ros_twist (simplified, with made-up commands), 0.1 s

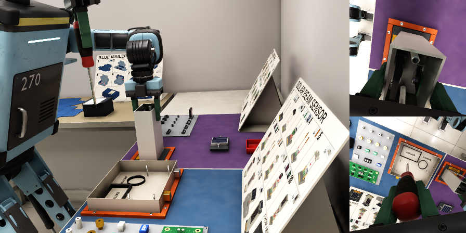R 384 -228 401, 2 1 -100, -57 82 0, 29. L 418 58 140, 0 1 -100, 100 -1 0, 58. Base. Camera 723 -927 428, -21 94 -28, 98 19 -9

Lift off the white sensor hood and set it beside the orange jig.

right_twist: {linear: {x: 0.000, y: 0.000, z: 0.000}, angular: {x: 0.00, y: 0.00, z: 0.00}}
right_gripper: {position: 0.000}
left_twist: {linear: {x: 0.000, y: 0.000, z: 0.078}, angular: {x: 0.00, y: 0.00, z: 0.00}}
left_gripper: {position: 0.052}
cmd_vel: {linear: {x: 0.000, y: 0.000}, angular: {z: 0.00}}
